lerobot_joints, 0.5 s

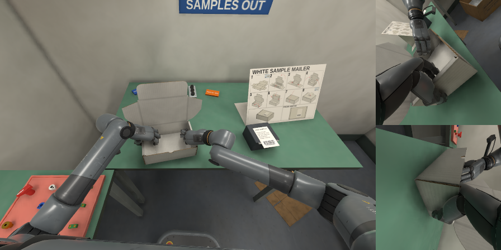R joints 29 39 -63 100 31 -20 -48, 573 21 37, 76 15 -64, -20 98 -1, 10, tips 19 36 124, 25 62 123, 6 64 122, -14 66 121. L joints 3 33 -15 115 49 -73 -52, 509 224 51, 24 13 -96, -29 96 6, 46, tips 17 -17 123, 27 -79 124, 6 -80 125, -15 -76 121. Torso joints 678. Base. Head 3 50. Camera 125 21 650, 64 2 -76, 5 -100 1
{"right_j1.pos": 29.3, "right_j2.pos": 39.1, "right_j3.pos": -62.9, "right_j4.pos": 99.8, "right_j5.pos": 30.5, "right_j6.pos": -20.0, "right_j7.pos": -48.0, "right_grip.pos": 10, "right_thumb_x.pos": 18.6, "right_thumb_y.pos": 36.4, "right_thumb_z.pos": 123.6, "right_index_x.pos": 24.9, "right_index_y.pos": 62.0, "right_index_z.pos": 123.1, "right_middle_x.pos": 5.6, "right_middle_y.pos": 63.7, "right_middle_z.pos": 122.4, "right_ring_x.pos": -14.3, "right_ring_y.pos": 66.4, "right_ring_z.pos": 120.5, "left_j1.pos": 2.6, "left_j2.pos": 33.2, "left_j3.pos": -14.5, "left_j4.pos": 115.1, "left_j5.pos": 49.1, "left_j6.pos": -72.9, "left_j7.pos": -52.5, "left_grip.pos": 48, "left_thumb_x.pos": 17.2, "left_thumb_y.pos": -16.8, "left_thumb_z.pos": 123.4, "left_index_x.pos": 26.5, "left_index_y.pos": -79.2, "left_index_z.pos": 124.4, "left_middle_x.pos": 5.6, "left_middle_y.pos": -79.6, "left_middle_z.pos": 124.6, "left_ring_x.pos": -15.2, "left_ring_y.pos": -76.3, "left_ring_z.pos": 120.9, "t1.pos": 678.5, "forward.pos": 0.0, "left.pos": 0.0, "turn_left.pos": 0.0, "pan.pos": 2.9, "tilt.pos": 49.9}

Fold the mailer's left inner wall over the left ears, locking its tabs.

{"right_j1.pos": 29.0, "right_j2.pos": 39.4, "right_j3.pos": -63.7, "right_j4.pos": 98.1, "right_j5.pos": 30.8, "right_j6.pos": -16.5, "right_j7.pos": -49.7, "right_grip.pos": 7, "right_thumb_x.pos": 19.6, "right_thumb_y.pos": 38.4, "right_thumb_z.pos": 122.6, "right_index_x.pos": 24.9, "right_index_y.pos": 59.9, "right_index_z.pos": 122.7, "right_middle_x.pos": 5.6, "right_middle_y.pos": 63.6, "right_middle_z.pos": 122.4, "right_ring_x.pos": -14.3, "right_ring_y.pos": 65.7, "right_ring_z.pos": 120.5, "left_j1.pos": 3.2, "left_j2.pos": 33.3, "left_j3.pos": -20.7, "left_j4.pos": 115.5, "left_j5.pos": 35.4, "left_j6.pos": -72.9, "left_j7.pos": -47.2, "left_grip.pos": 29, "left_thumb_x.pos": 17.0, "left_thumb_y.pos": -27.7, "left_thumb_z.pos": 122.0, "left_index_x.pos": 26.2, "left_index_y.pos": -70.1, "left_index_z.pos": 123.9, "left_middle_x.pos": 5.6, "left_middle_y.pos": -72.3, "left_middle_z.pos": 124.0, "left_ring_x.pos": -15.0, "left_ring_y.pos": -70.1, "left_ring_z.pos": 120.8, "t1.pos": 677.9, "forward.pos": 0.0, "left.pos": 0.0, "turn_left.pos": 0.0, "pan.pos": 2.8, "tilt.pos": 49.9}
